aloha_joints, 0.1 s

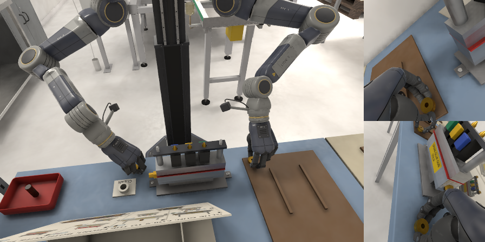R joints 63 64 -103 90 88 -48 -41, 470 -181 867, 0 0 -100, 47 88 0, 20, tips 15 28 124, 24 62 125, 6 64 125, -10 40 65, -21 39 59. L joints 55 77 -117 101 32 -50 74, 502 210 875, -1 0 -100, -100 0 1, 21, tips 15 -27 124, 24 -63 126, 6 -62 125, -10 -40 66, -21 -39 59. Torso joints 631. Base. Camera 920 -44 1483, -72 5 -69, 11 99 -4
[0.957, 1.347, -2.036, 1.766, 0.561, -0.877, 1.299, 0.22, 0.015, -0.027, 0.124, 0.024, -0.063, 0.126, 0.006, -0.062, 0.125, -0.010, -0.040, 0.066, -0.021, -0.039, 0.059, 1.099, 1.123, -1.790, 1.565, 1.532, -0.833, -0.717, 0.21, 0.015, 0.028, 0.124, 0.024, 0.062, 0.125, 0.006, 0.064, 0.125, -0.010, 0.040, 0.065, -0.021, 0.039, 0.059, 0.631, 0.000, 0.000, 0.000]

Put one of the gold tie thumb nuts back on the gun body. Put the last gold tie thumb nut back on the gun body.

[0.958, 1.353, -2.031, 1.773, 0.568, -0.881, 1.296, 0.04, 0.017, -0.048, 0.118, 0.022, -0.055, 0.122, 0.006, -0.054, 0.122, -0.010, -0.040, 0.063, -0.021, -0.039, 0.056, 1.101, 1.128, -1.786, 1.571, 1.534, -0.838, -0.712, 0.04, 0.018, 0.054, 0.116, 0.022, 0.050, 0.121, 0.005, 0.053, 0.121, -0.010, 0.040, 0.063, -0.020, 0.040, 0.056, 0.631, 0.000, 0.000, 0.000]
